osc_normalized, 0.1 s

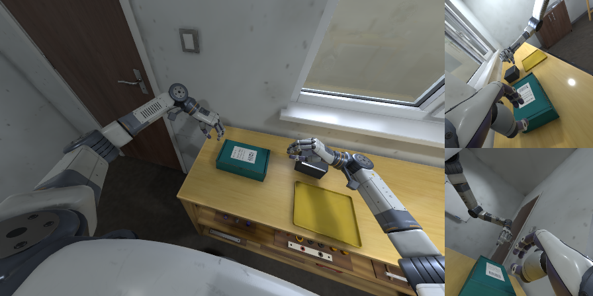R 558 -135 171, 2 86 -50, 11 50 86, 16, tips 15 31 124, 24 63 125, 6 62 125, -10 40 66, -22 39 59. L 565 193 167, 0 -21 -98, -3 98 -21, 30, tips 15 -24 124, 24 -69 125, 7 -69 125, -10 -40 66, -22 -39 60. Base. Camera 125 22 629, 63 19 -75, 29 -96 0

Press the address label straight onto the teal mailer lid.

[0.000, 0.000, 0.000, 0.000, 0.000, 0.000, 0.66, 0.000, 0.000, 0.000, 0.000, 0.000, 0.000, 0.000, 0.000, 0.000, 0.000, 0.000, 0.000, 0.000, 0.000, 0.000, 0.000, 0.000, 0.000, 0.000, 0.000, 0.000, 0.38, 0.000, 0.000, 0.000, 0.000, 0.000, 0.000, 0.000, 0.000, 0.000, 0.000, 0.000, 0.000, 0.000, 0.000, 0.000, 0.000, 0.000, 0.000]
